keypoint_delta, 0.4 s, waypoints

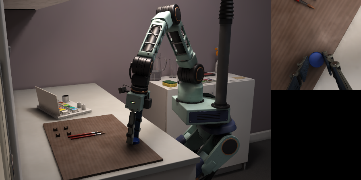R -12 447 1074, -13 99 5, 40 1 92, 43. Base. Camera 482, 0 24 97, 100 1 0

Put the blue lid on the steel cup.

R490473515503500507496500491
